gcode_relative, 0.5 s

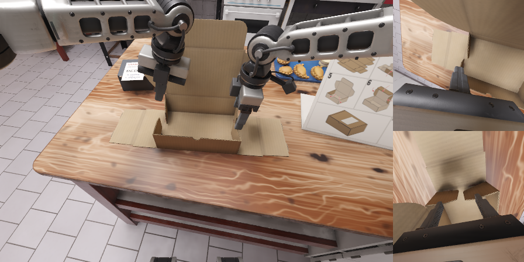R 484 -122 84, 4 9 -100, -99 10 -3, 75. L 500 101 141, 3 28 -96, -9 -96 -28, 0. Base. Head 0 52. Camera 112 1 472, 62 0 -78, 0 -100 0

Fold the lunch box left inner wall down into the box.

T1 G91 G1 X0.0 Y0.0 Z0.0 A0.0 B0.0 C0.0 S78.2
T2 G91 G1 X4.6 Y47.7 Z-3.9 A-6.8 B0.8 C-0.1 S38.6
